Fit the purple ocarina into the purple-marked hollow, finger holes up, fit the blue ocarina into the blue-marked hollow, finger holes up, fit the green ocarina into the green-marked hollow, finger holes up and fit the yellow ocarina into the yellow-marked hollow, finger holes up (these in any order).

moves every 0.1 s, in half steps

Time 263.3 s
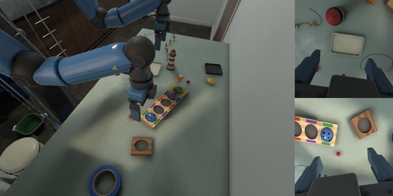C552 R495608328500600500465500406094e417566332 L519607436500600500465500406094e442573436

hold
B499501497
B498504491
B496509482
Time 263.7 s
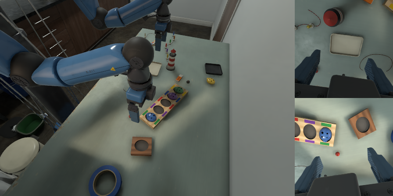C552 R494608326500600500463500407094e416566333 L519607434500600500463500407094e443573436

B494514472
B492518464
B490521456
B489525448
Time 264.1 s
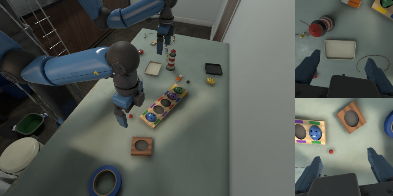C552 R484608321500600500452500412094e409566336 L523608424500600500452500412094e447573436

B488528441
B487531436
B486534430
B486536426
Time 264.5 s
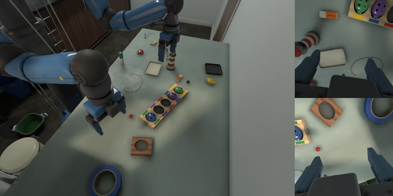C552 R467608313500600500435500424094e397566343 L526607406500600500435500424094e453573434

L501500503 B485537424
B484538422
B484539420
B485538420
